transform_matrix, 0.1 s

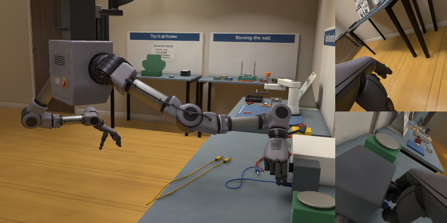R 400 -761 842, 12 -5 -99, -84 -54 -8, 21, tips 15 30 124, 22 65 125, 5 66 125, -11 40 65, -27 38 59. L 299 334 688, 0 0 -100, -100 1 0, 96, tips 15 12 123, 26 -105 124, 5 -106 125, -16 -106 122, -40 -102 103. Base. Camera -581 -1458 1301, 57 80 -20, 82 -58 2
right matrix: 0.533 -0.837 0.122 0.400 -0.839 -0.541 -0.050 -0.761 0.108 -0.076 -0.991 0.842; gripper: 0.021; thumb: 0.015 0.030 0.124; index: 0.022 0.065 0.125; middle: 0.005 0.066 0.125; ring: -0.011 0.040 0.065; little: -0.027 0.038 0.059
left matrix: -0.009 -1.000 0.000 0.299 -1.000 0.009 -0.001 0.334 0.001 0.000 -1.000 0.688; gripper: 0.096; thumb: 0.015 0.012 0.123; index: 0.026 -0.105 0.124; middle: 0.005 -0.106 0.125; ring: -0.016 -0.106 0.122; little: -0.040 -0.102 0.103
base: 0.000 0.000 0.000

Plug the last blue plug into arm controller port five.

right matrix: 0.577 -0.807 0.124 0.394 -0.810 -0.585 -0.043 -0.748 0.108 -0.076 -0.991 0.855; gripper: 0.017; thumb: 0.015 0.033 0.124; index: 0.022 0.063 0.125; middle: 0.005 0.063 0.125; ring: -0.012 0.041 0.066; little: -0.027 0.038 0.060
left matrix: -0.009 -1.000 0.000 0.298 -1.000 0.009 -0.001 0.334 0.001 0.000 -1.000 0.688
